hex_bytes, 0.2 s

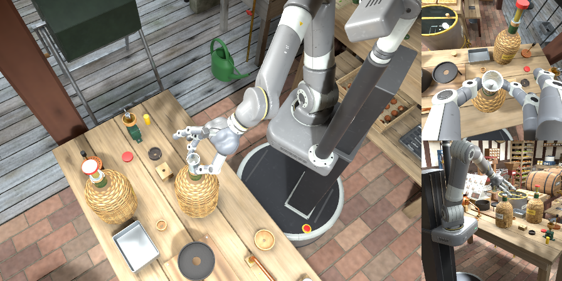R -49 918 463, -65 72 -25, -40 -4 92, 34, tips 0 -30 176, 30 95 176, 0 27 178, -30 95 176. Base. Camera 1249, 0 86 50, 100 0 0

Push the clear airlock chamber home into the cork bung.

7FB80280F800800800DF5800800800800800800800800800800800800800800800
